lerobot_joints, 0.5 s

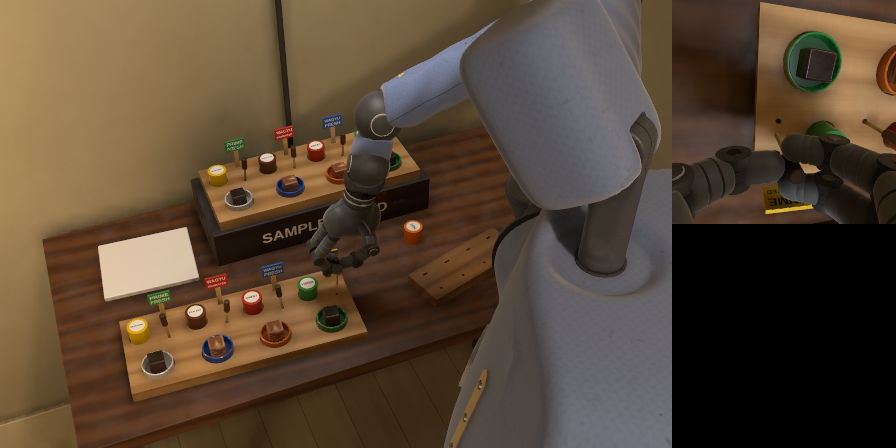R joints 67 95 -97 120 -48 -15 74, 483 -615 91, 23 6 -97, 80 55 23, 0, tips 0 -11 159, 15 7 160, -15 7 160. Torso joints 887. Base. Camera 110 559 1298, 23 -71 -66, -96 -27 -4
{"j1.pos": 66.7, "j2.pos": 94.9, "j3.pos": -97.2, "j4.pos": 120.0, "j5.pos": -47.8, "j6.pos": -14.9, "j7.pos": 74.3, "grip.pos": 0, "thumb_x.pos": 0.0, "thumb_y.pos": -11.2, "thumb_z.pos": 158.5, "index_x.pos": 15.2, "index_y.pos": 7.3, "index_z.pos": 159.9, "middle_x.pos": -15.2, "middle_y.pos": 6.7, "middle_z.pos": 159.6, "t1.pos": 887.0, "forward.pos": 0.0, "left.pos": 0.0, "turn_left.pos": 0.0}

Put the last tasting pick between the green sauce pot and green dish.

{"j1.pos": 66.6, "j2.pos": 94.2, "j3.pos": -97.1, "j4.pos": 119.5, "j5.pos": -47.9, "j6.pos": -14.4, "j7.pos": 74.6, "grip.pos": 0, "thumb_x.pos": 0.0, "thumb_y.pos": -10.3, "thumb_z.pos": 157.4, "index_x.pos": 15.2, "index_y.pos": 6.2, "index_z.pos": 159.4, "middle_x.pos": -15.2, "middle_y.pos": 6.0, "middle_z.pos": 159.3, "t1.pos": 887.0, "forward.pos": 0.0, "left.pos": 0.0, "turn_left.pos": 0.0}
